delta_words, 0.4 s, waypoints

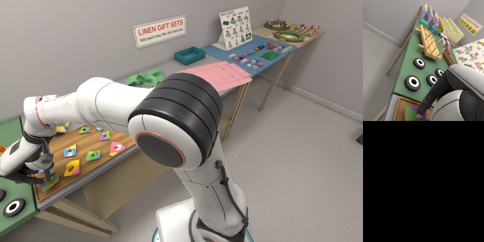R -487 531 212, -6 100 -2, -91 -6 -42, 0, tips 21 51 176, 23 80 178, 9 62 100, -14 57 89, -30 56 80. Base. Camera 583, 0 74 68, 100 0 0

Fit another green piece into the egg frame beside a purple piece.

R right 29 up 33 away 26 cw 13t501509497i501492498m500500494r500501495l500501496 B500500500
